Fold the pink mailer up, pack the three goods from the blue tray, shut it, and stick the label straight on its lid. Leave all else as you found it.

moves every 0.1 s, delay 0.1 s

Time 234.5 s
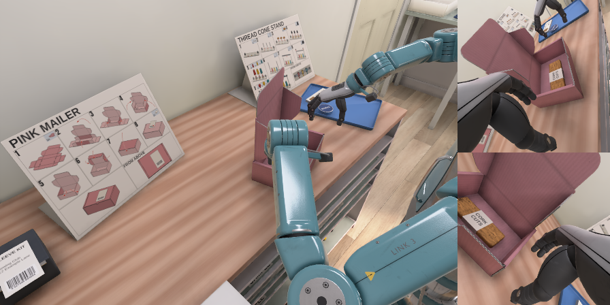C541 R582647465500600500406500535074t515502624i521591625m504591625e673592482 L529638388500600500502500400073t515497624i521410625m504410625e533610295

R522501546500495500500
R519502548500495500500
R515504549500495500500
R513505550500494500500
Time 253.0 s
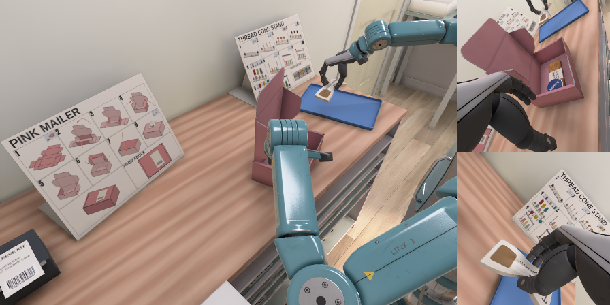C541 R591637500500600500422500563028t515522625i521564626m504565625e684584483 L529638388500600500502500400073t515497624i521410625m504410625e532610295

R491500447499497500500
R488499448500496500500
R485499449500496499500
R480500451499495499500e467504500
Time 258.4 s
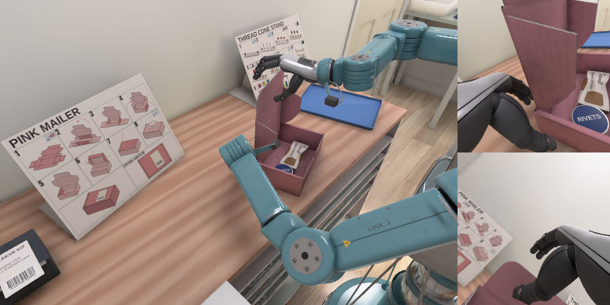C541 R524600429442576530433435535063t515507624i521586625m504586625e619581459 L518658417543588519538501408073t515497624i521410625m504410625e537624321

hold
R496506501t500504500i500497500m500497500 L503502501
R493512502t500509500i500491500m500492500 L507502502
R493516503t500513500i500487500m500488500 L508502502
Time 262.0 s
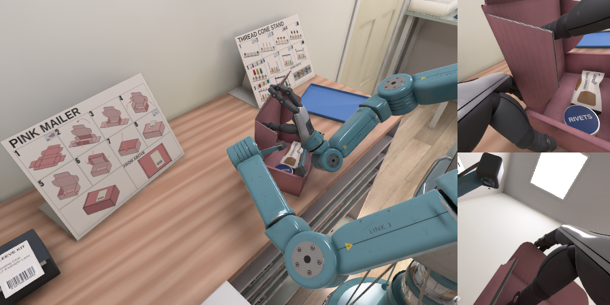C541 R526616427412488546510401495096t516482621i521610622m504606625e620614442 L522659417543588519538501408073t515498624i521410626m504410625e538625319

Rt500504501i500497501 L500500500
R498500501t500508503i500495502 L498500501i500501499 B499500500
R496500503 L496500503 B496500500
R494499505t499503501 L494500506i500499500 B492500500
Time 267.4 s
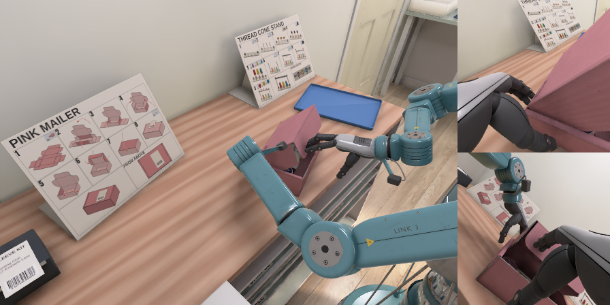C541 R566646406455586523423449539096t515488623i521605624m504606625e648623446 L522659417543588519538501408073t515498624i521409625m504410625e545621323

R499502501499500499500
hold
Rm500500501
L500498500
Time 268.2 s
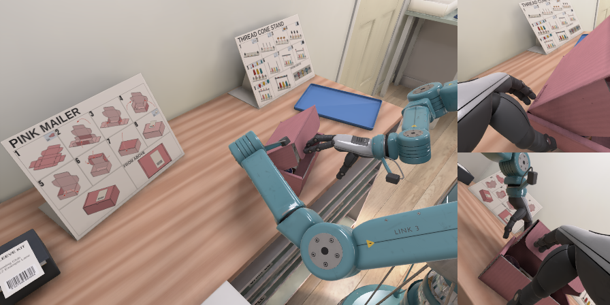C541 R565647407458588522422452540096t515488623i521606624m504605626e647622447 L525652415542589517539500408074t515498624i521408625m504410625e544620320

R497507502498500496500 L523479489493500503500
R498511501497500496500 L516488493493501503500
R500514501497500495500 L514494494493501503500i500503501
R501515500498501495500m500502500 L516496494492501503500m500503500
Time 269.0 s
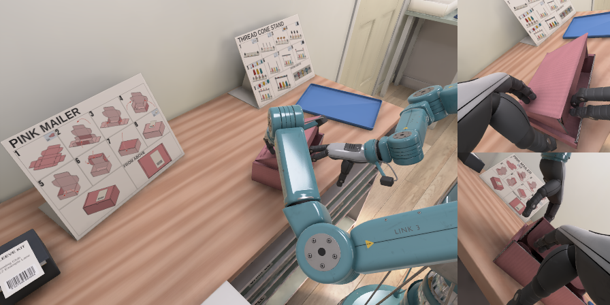C541 R566656406468593516417464542096t515488623i521605624m504605626e648624445 L538644409532595500540486409075t515498624i521409625m503406625e541617318

L511504497494501502500m501506500
R500501500m500505499 L507505498495501501500m501507500
Rm499506498 Li501501500
L503504499498501499500m501507501
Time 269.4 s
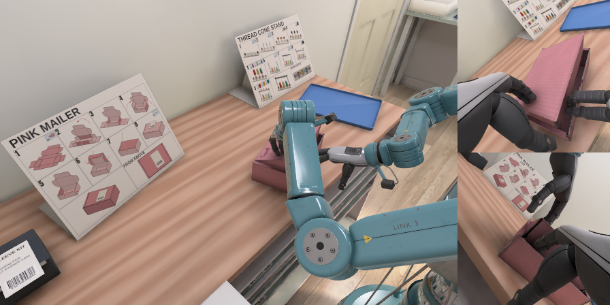C541 R568659405470594516416466543096t515488623i521605624m504603626e649626445 L541644407528596494541482410074t515498624i521410625m504407625e541616320

R498498501m499507498 L503504499m501507501
Re497496502 Lm501508501
Rm500508498 Li500499500
hold
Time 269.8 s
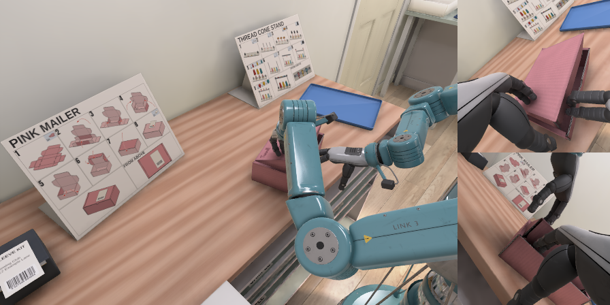C541 R568659405470594516416466543096t515488623i521605624m504604626e649625445 L541644407528596494541482410073t515498624i522411625m504408625e541616320

Rm500509498
R501498501 L503505500m501508500
R503497500 L504507500497501499500
R506494500m500508498 L505510500494501501500
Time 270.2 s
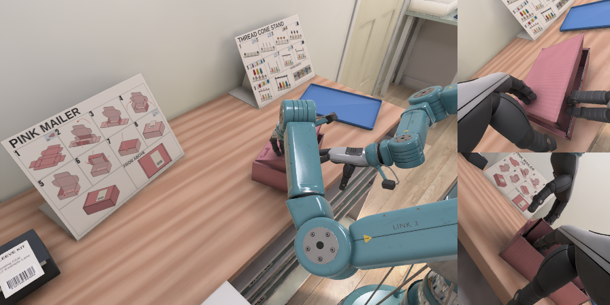C541 R569659405470594515416466543096t515488623i521605624m504606626e649625446 L542644408528596493541482411073t515498624i522410625m504410625e541616320

R507490503 L506513500492501502500
R508482508 L506517499492501502500m501506501
R507475514 L505518499494501501500
R505470521 L504517498m501504501
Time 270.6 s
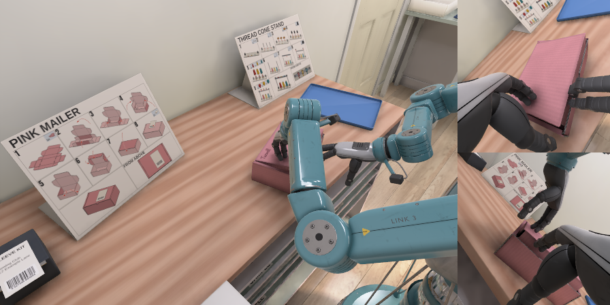C541 R572652408469594516416466543096t515488623i521605624m504612624e651623449 L543649407524596485541476412071t515498624i522410625m505414625e542617323

R505470525m500497500e508481521 L501511499m500500501
R506474528m500494501 L501507500m500498500
R505481526m500494501 Lm499496500
R502490515m500497501 L500506499498500499500m499494501
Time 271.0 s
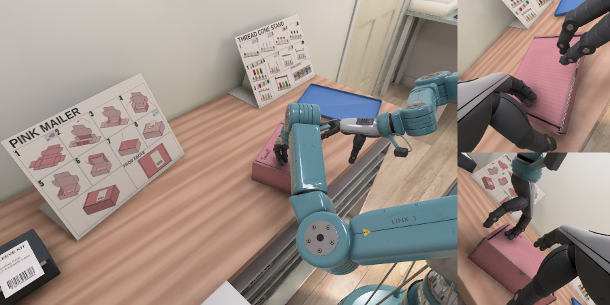C541 R574642418469594516416465543096t515488623i521605624m504609624e654617456 L544651407523596484541476412070t515497624i522410625m505416625e542618323

L500505499m499493501
Lm499491501
Li499499500m499490501
Lm499489501
Lm499488501
R499501501 Lm499487501
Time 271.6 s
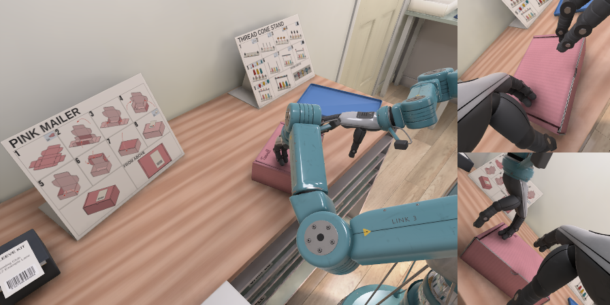C541 R575640420469594516416465543096t515488623i521605624m504607625e656616458 L544651407524596484541475412071t515497624i521408625m504415624e543618323

Li500501500m499486501
Lm499485501
Lm499484501
Lm499483501
Rt500501500i500499500m500498500 Lt500499500i500502500m500491502
R498500507499499499500t500506501i500494501m500493500 L499498500t500493500i500507500m500504501
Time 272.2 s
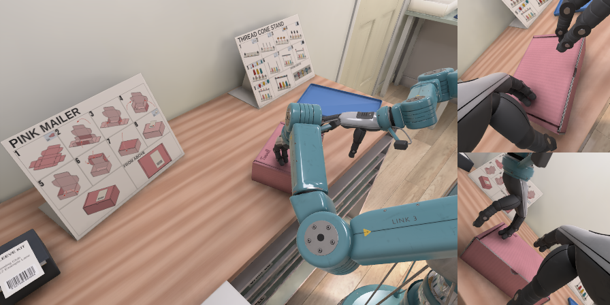C541 R575640420469594516416465543096t515488623i521605624m504606625e657616458 L544651407523596484541475412071t515497624i521410625m504414624e542618323

R497500515499498499500t500511501i500489501m500488500 L499486500t500488500i500513500m500511501
R496499524499497499500t500515501i500486500m500488500 L491477493500499500500t500488500i500513500
R496498530500495498500t500513500i500488500m500488500 L481474482502498502500t500489500i500512500m500512500
R495497535499495498500t499512500i500489500m500488500 L470481472504497504500t500490500i500511500
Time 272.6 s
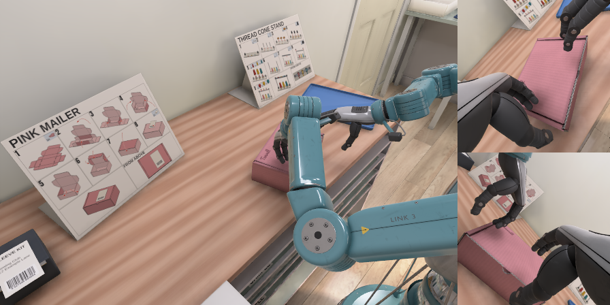C541 R573640428470594514414467540076t516501625i521591625m504594625e660613461 L541645405523596484542475413048t515486624i521423625m504424626e541616323

R493497538499494498500t500513500i500487500m500488500e519479517 L463491466504496505500t500490500i500505500m500505500
R493498540499494498500t500513500i500488500m500488500 L460497463504495505500t500496500i500505500m500505500
R494498540499494497500t500511500i500488500m500488500 L460498462504495505500t500497499i500504499m500504499
R495498537499492497500t500509500i500495500m500489500 L460498462504495506500t500501500i501500500m500501500
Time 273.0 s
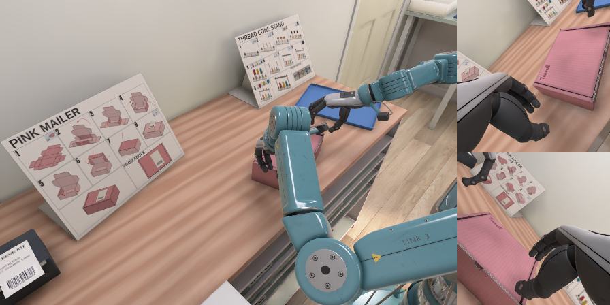C541 R570639446473596510409472532042t515518624i521575625m504577625e670603469 L523641388516598492550485415029t515476624i521433625m504432625e538611302

R494498534499490497500t500502500i500495500m500495500 L460499462504496506500t500498500i500501500m500501500
R495500528500489497500t500503500m500497500 L460499463504496505500t501489498i500506499m500504499
R496501520500488496500i500496500 L460499463504495505500t500498500i500501500m500501500
R496502514500487496500t500499500i500499500 L461499462504495506500i500498500m500499500e506482465
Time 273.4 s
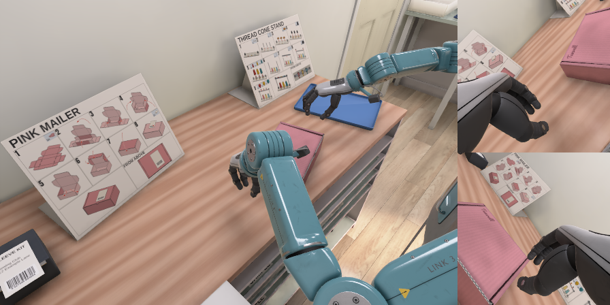C541 R568639458477597505404477516032t515523625i521569625m504570625e672597472 L506640372508600499557495418020t516470623i521436624m504435625e540606286

R496502511500487497500t500501500 L461498462504495506500t499503501
R497502508500487497500i500501500 L460498463505495505500
R498503506500487496500 L460499463505495505500
R498503505500486496500 L460499462504495506500
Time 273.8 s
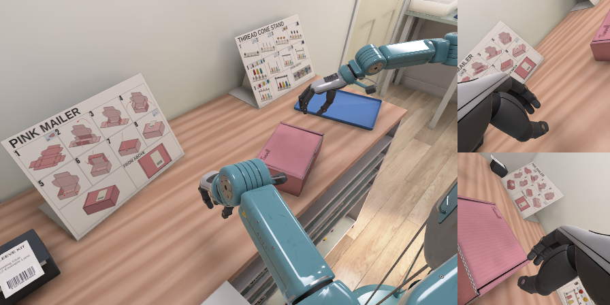C541 R567640461481598501402481500032t515523625i521570625m504570625e671593473 L491639358501600506562504421026t515473624i521432625m504432625e542600276

R498502504500486496500 L461499462504495506500
R498503504500487496500 L461499463504495506500
R497503504501487497500 L460499463504495506500
R497503504501487497500 L462499465504496505500
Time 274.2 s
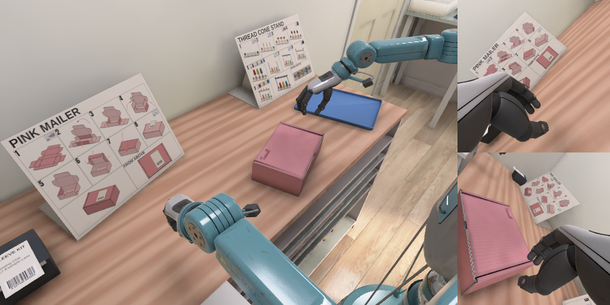C541 R566641463487599498403487478031t515523625i521570625m504570625e666591472 L472639340491599512567515427026t515473624i521432625m504432625e545594268

R498502503500488497500 L465498467504496505500
R498501503500490497500 L471499472503496504500
R499502502500492497500 L477500477502497504500
R499501501500495499500 L486500486501498503500
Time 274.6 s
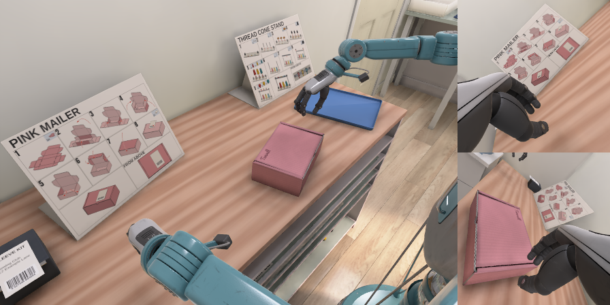C541 R565642464492600497407491463031t515523625i521570625m504570625e661592471 L459638328484597517569523432026t515473624i521432625m504432625e545595268

L494500495
L499500500
hold
hold
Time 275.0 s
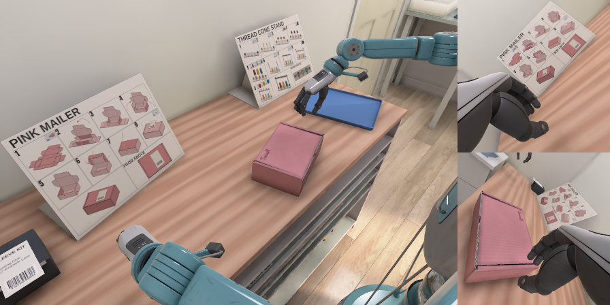C541 R565642464492600496408491462031t515523625i521570625m504570625e661592471 L457638326483597517570524432026t515473624i521432625m504432625e545596269

hold
hold
R501500500
Re500495502
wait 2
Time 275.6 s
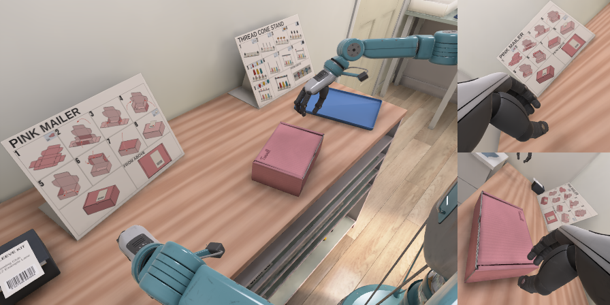C541 R565642464492600497408491462031t515523625i521570625m504570625e661590471 L457638326483597517570524432026t515473624i521432625m504432625e545596269

hold
R502496493496496501500
R504493486491493503500
R506493481488491504500
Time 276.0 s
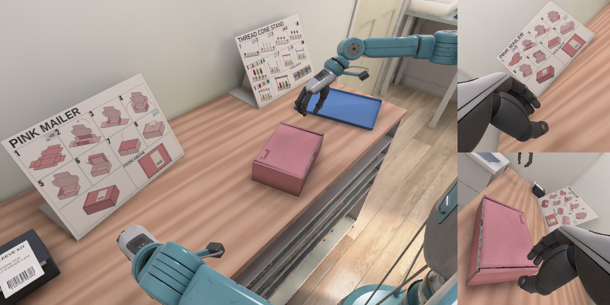C541 R566641462491599492410488459031t515523625i521570625m504570625e661591471 L457638326483597517570524432026t515473624i521432625m504432625e545596269

R506493480488490504500
R506492479487490504500
R506491478486490504500
R506492479487490504500
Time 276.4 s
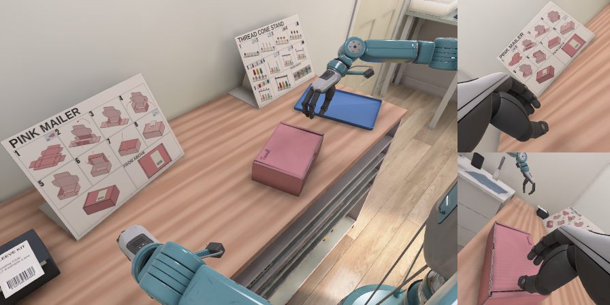C541 R568637453487595472417474450031t515523625i521570625m504570625e663596470 L457638326483597517570524432026t515473624i521432625m504432625e545596269

R505492479487490505500
R504493481488491504500
R504494485490493503500
R503497492495496502500
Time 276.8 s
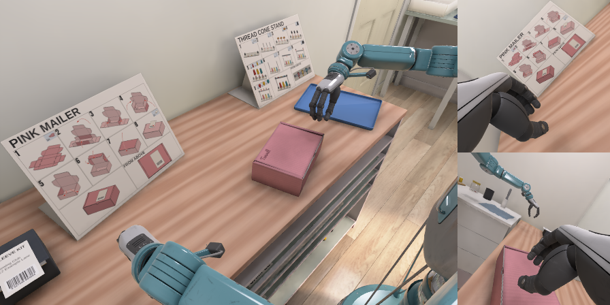C541 R571633443487587452427459445031t515523625i521570625m504570625e662602468 L457638326483597517570524432026t515473624i521432625m504432625e545596269

R501499497
hold
hold
hold
B504506500
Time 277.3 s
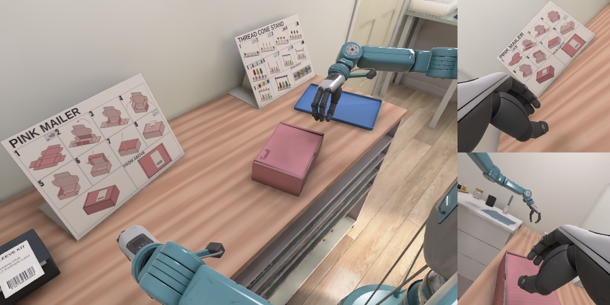C541 R571633442487586451428458445031t515523625i521570625m504570625e662602468 L457638326483597517570524432026t515473624i521432625m504432625e545596269

B511515499
B518526498
B525535497
B530543497
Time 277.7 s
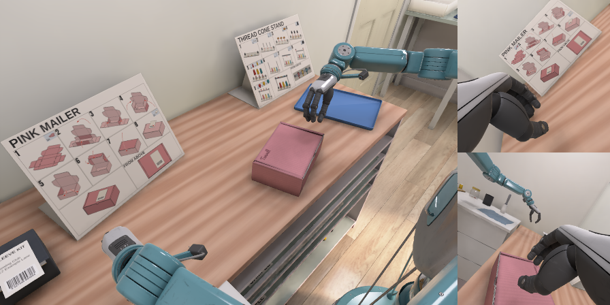C541 R562633440486586451428458445031t515523625i521570625m504570625e655602466 L448638325482597517569524432026t515473624i521432625m504432625e537596267

B534548497
B535550496
B535549496
B533546497
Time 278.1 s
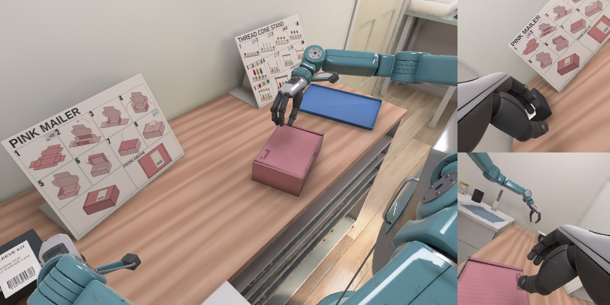C541 R534633435486586452427458446031t515523625i521570625m504570625e626602459 L419638321483597517569524431026t515473624i521432625m504432625e505596262

B530542497
B525535497
R501500500 B519526498
R502500500499500500500 B511516499
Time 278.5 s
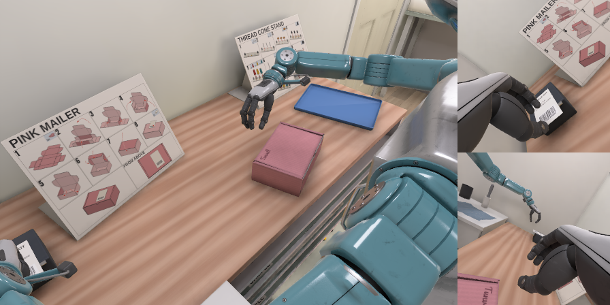C541 R517633432486586452427458446031t515523625i521570625m504570625e611602456 L400639319483597517568524431026t515473624i521432625m504432625e489596259

hold
hold
hold
hold
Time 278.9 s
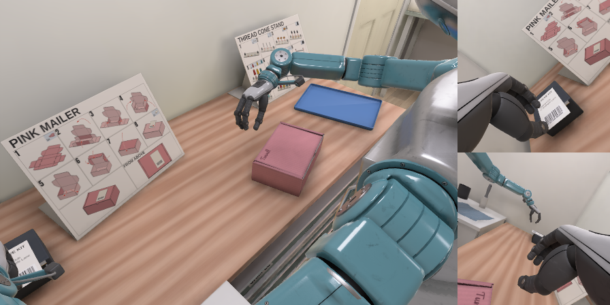C541 R515633431486586451427457447031t515523625i521570625m504570625e606602455 L398638319483597517568524431026t515473624i521432625m504432625e484596259

hold
hold
hold
L500505500503500503500
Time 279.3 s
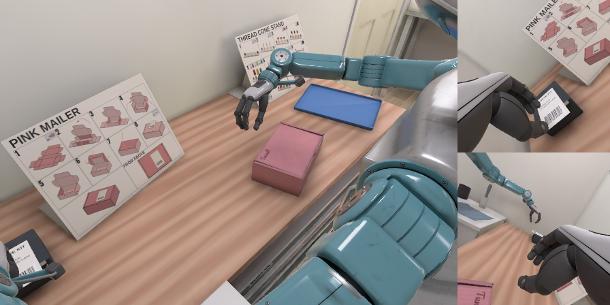C541 R515633431486586451427458447031t515523625i521570625m504570625e606602455 L398638319483597517568524431026t515473624i521432625m504432625e484596259

L500511501507500506500
L500516501510500509500
L500518501512500511500
L500520501512500512500
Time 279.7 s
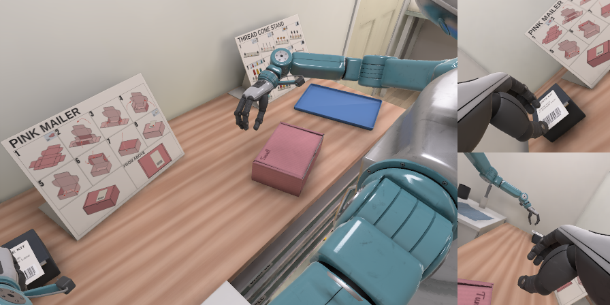C541 R515633431486586451427457447031t515523625i521570625m504570625e606602455 L397643319473592527565538434026t515473624i521432625m504432625e487599256

L500520500512499513500
L499521500513499513500
L498521501512500512500
L495518506510500510500
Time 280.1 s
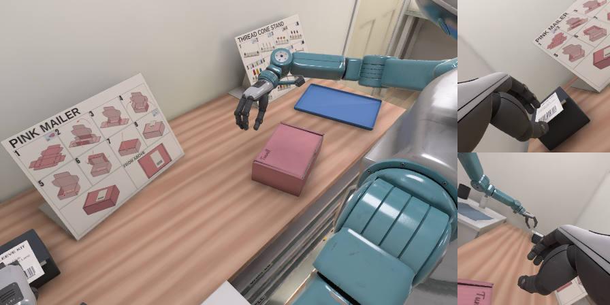C541 R515633431486586451427458447031t515523625i521570625m504570625e606602455 L396652320456577545555563445026t515473624i521432625m504432625e497623264

L491513510507500508500
L489507512
L490502511501500502500
L494500507
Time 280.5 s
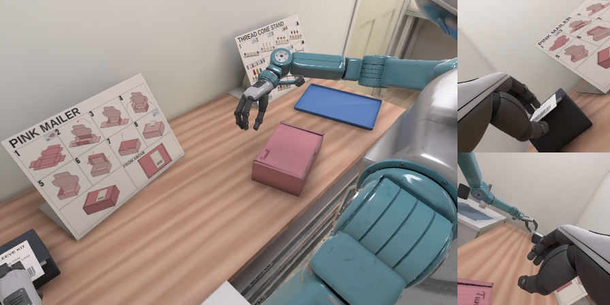C541 R514633431486586451427458447031t515523625i521570625m504570625e606602455 L393655324450571550550571450026t515473624i521432625m504432625e496628275

hold
hold
hold
hold
hold
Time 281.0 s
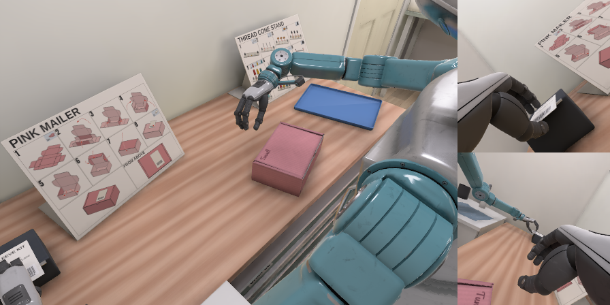C541 R515633431486586451427458447031t515523625i521570625m504570625e606602455 L392655326450570550549571450026t515473624i521432625m504432625e495628277

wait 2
L501500499t500495500i500503500m500505500
hold
Lt500495500i500503500m500505500
Lt500496500i500503500m500505500
Lt500496500i500503500m500505500
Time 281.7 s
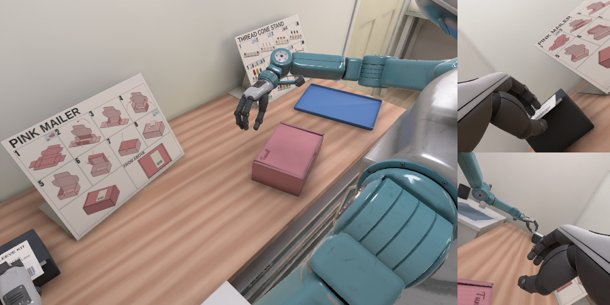C541 R515633431486586451427458447031t515523625i521570625m504570625e606602455 L392655325450570550550571450017t515468624i521435625m504438625e495628277

L500499500t500496500i500503500m500505500
Lt500496500i500503500m500505500
L500499500t500496500i500503500m500505500
Lt500496500i500504500m500505500
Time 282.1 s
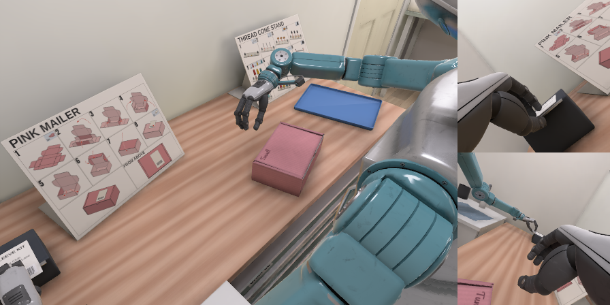C541 R515633431486586451427458447031t515523625i521570625m504570625e606602455 L392655325450570550549571450008t515464624i521439625m504443625e495628277

L500499501t500496500m500501500
L499497501t500495499i500504500m500500499
L498495502t500499499i500504500
L496490503501500501500i500504500
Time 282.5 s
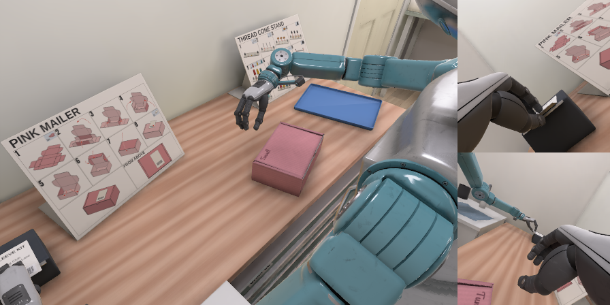C541 R515633431486586451427458447031t515523625i521570625m504570625e606602455 L392654326450570550549571450001t515460624i521443625m504444626e495627276

L496485504502500502500t500502500i500504500
L495481506502500502500i500504500
L494477507502500502500t501492498i500504498m500503499
L493473508503500503500t502481493i499510495m500506497
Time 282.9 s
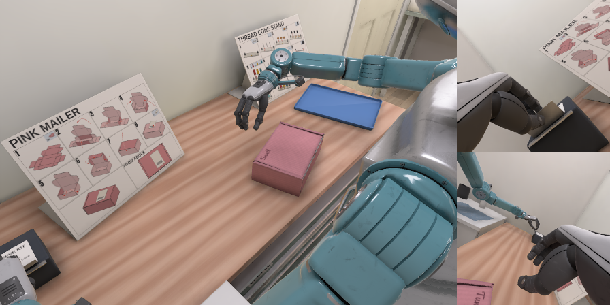C541 R515633431486586451427458447031t515523625i521570625m504570625e606602455 L390648327448568552548573451001t515462624i521447625m504445625e494627276

L492470508503501502500t503474489i499515492m501508496e492490497
L492463507500500500500t503478490e488480487
L494459506497500498500m501508496
L498473503498500498500t501478490i494511495
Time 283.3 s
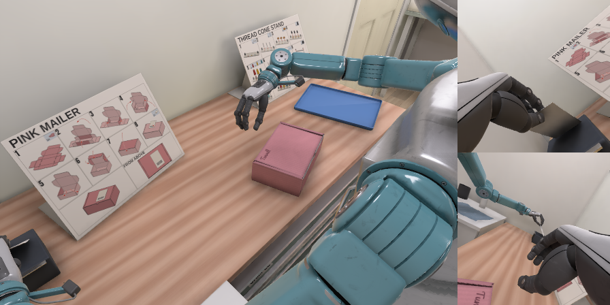C541 R514633431486586451427458447031t515523625i521570625m504570625e606602455 L387635331447566553546575453000t517458624i526450624m505446625e490622274

L500491501
hold
hold
R500500502501500500500 L502495501497500497500t503478490i497513493
